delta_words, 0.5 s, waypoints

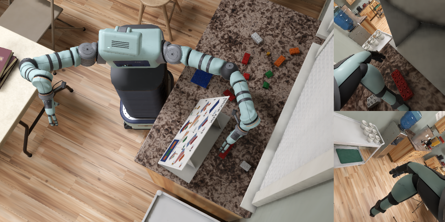R -589 1578 533, 0 100 0, -1 0 -100, 81, tips 13 -10 103, 18 89 104, 3 90 105. L 222 1768 443, -10 99 8, 60 0 80, 81, tips 13 24 95, 18 -103 95, 3 -104 97. Base. Camera 1870, -4 95 32, 100 5 0

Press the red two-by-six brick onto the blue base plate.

R right 0 L left 1 down 55 near 25 tipaway 0t501500500i500500499m500500500 B500500500
